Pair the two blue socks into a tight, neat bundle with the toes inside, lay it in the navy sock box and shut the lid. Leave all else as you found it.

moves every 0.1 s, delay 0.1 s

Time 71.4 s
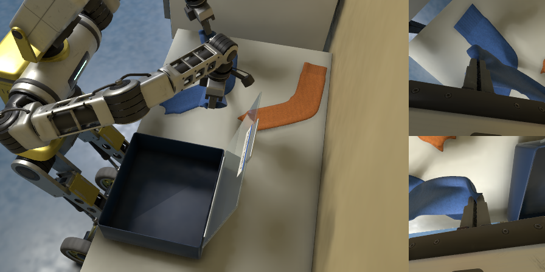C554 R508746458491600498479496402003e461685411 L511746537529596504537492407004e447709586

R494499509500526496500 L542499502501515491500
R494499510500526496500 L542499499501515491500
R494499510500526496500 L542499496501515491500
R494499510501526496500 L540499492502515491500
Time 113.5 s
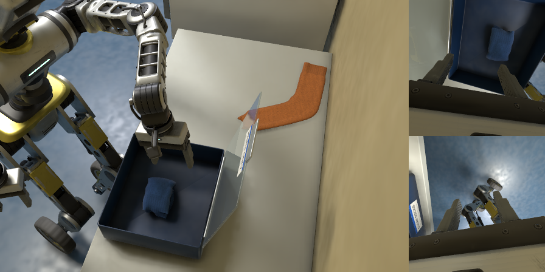C554 R388743375500600500402500481058e319700357 L490723396524596483407527524082e467681477

L543448492488504481500
L543448492488503480493
L543448492488503480500
L541450492489503481497
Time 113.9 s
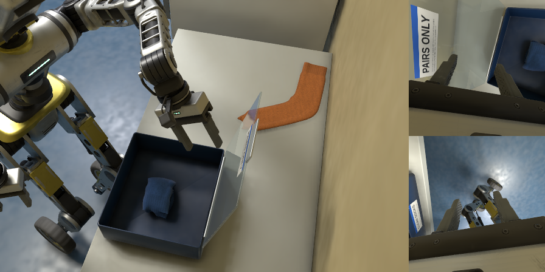C554 R388743375500600500402500481058e319700357 L509699393548580465420557521069e465675480

L533460494491502485500
L522473495493501490500
L511486497496501494500
L504495499
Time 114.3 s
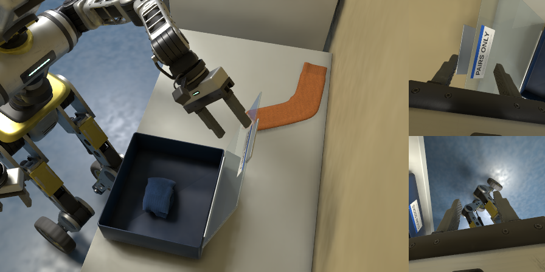C554 R388743375500600500402500481058e319700357 L522684391561564455434574515066e464674479

L501500500
hold
hold
hold
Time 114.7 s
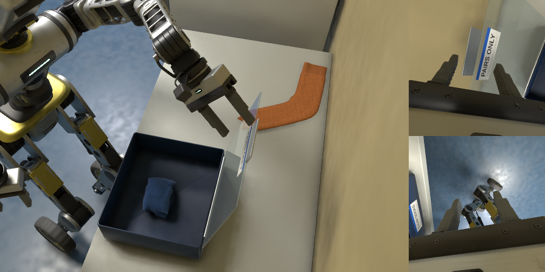C554 R388743374500600500402500481058e319700357 L522683391562563454435574515066e464674479

L509511493
L517520487
L516520486
L510511491500500500494
